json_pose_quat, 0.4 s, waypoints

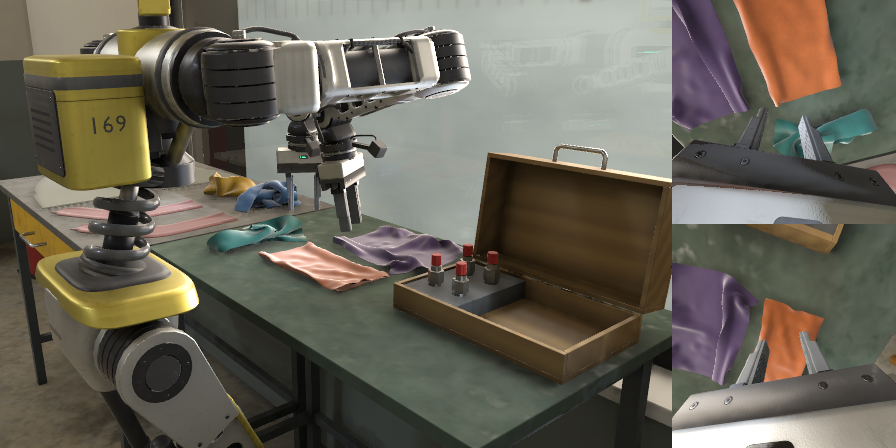R 392 -5 876, 9 -13 -99, -87 -50 -2, 44. L 429 198 863, -1 -1 -100, -83 56 1, 44. Base. Camera -343 -896 1207, 59 76 -28, 78 -62 -1
{"right": {"position": [0.392, -0.005, 0.876], "rotation": [0.032, 0.863, -0.499, 0.071], "gripper": 0.044}, "left": {"position": [0.429, 0.198, 0.863], "rotation": [0.007, 0.470, -0.882, 0.001], "gripper": 0.044}, "base": [0.000, 0.000, 0.000]}

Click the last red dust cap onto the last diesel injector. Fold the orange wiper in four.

{"right": {"position": [0.371, -0.021, 0.867], "rotation": [0.011, 0.941, -0.299, 0.159]}, "left": {"position": [0.444, 0.131, 0.866], "rotation": [0.062, 0.255, -0.965, 0.007]}}
